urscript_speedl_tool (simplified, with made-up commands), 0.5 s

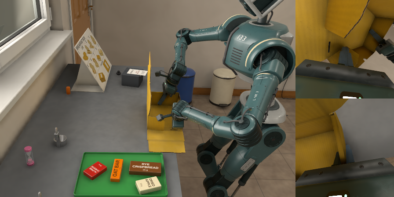R 97 738 1374, -41 91 0, -1 -1 100, 9. L 160 729 1171, -1 70 71, 0 -71 70, 0. Base. Camera 761, 2 46 89, 100 -4 0

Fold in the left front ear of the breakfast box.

right: speedl(in_tool([0.000, 0.000, 0.000, 0.00, 0.00, 0.00]), a=5)
right: rq_move(255)
left: speedl(in_tool([0.053, -0.044, -0.044, 0.00, 0.00, 0.00]), a=5)
left: rq_move(254)
set_base([0.000, 0.000, 0.000])
